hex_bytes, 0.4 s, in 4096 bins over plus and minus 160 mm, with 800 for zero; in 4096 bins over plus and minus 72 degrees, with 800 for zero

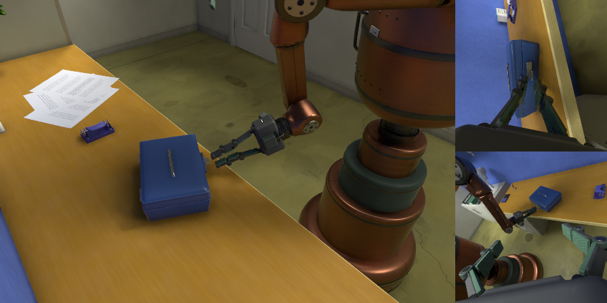R 19 290 1088, -3 60 -80, -94 26 23, 138. L -23 601 689, -90 38 -21, 41 90 -17, 18. Camera 653, 0 64 77, 100 0 0

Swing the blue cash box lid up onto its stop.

7FE8007FE8008008000006F273A84180080B6D8DEB
